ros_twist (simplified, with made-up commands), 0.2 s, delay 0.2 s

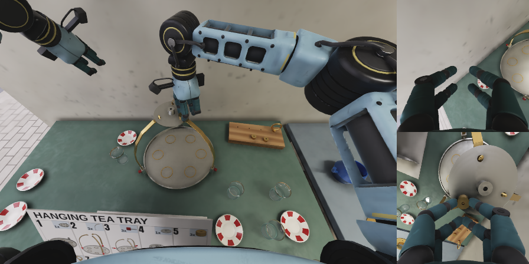R 467 36 300, 0 0 -100, 93 38 0, 16, tips 18 -16 131, 19 17 131, -19 4 127, -19 -6 128. L 579 327 409, 64 0 -77, -54 -71 -45, 21, tips 19 18 131, 19 -18 131, -19 -18 131, -19 18 131. Base. Head 0 52. Camera 129 2 635, 61 0 -79, 0 -100 0

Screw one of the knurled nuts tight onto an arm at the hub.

right_twist: {linear: {x: 0.000, y: 0.000, z: 0.000}, angular: {x: 0.00, y: 0.00, z: 0.00}}
right_gripper: {position: 0.001}
right_thumb: {thumb_x: 0.000, thumb_y: 0.000, thumb_z: 0.000}
right_index: {index_x: 0.000, index_y: 0.000, index_z: 0.000}
right_middle: {middle_x: 0.000, middle_y: 0.000, middle_z: 0.000}
right_ring: {ring_x: 0.000, ring_y: 0.000, ring_z: 0.000}
left_twist: {linear: {x: 0.000, y: 0.000, z: 0.000}, angular: {x: 0.00, y: 0.00, z: 0.00}}
left_gripper: {position: 0.021}
left_thumb: {thumb_x: 0.000, thumb_y: 0.000, thumb_z: 0.000}
left_index: {index_x: 0.000, index_y: 0.000, index_z: 0.000}
left_middle: {middle_x: 0.000, middle_y: 0.000, middle_z: 0.000}
left_ring: {ring_x: 0.000, ring_y: 0.000, ring_z: 0.000}
cmd_vel: {linear: {x: 0.000, y: 0.000}, angular: {z: 0.00}}
head: {pan: 0.00, tilt: 0.00}
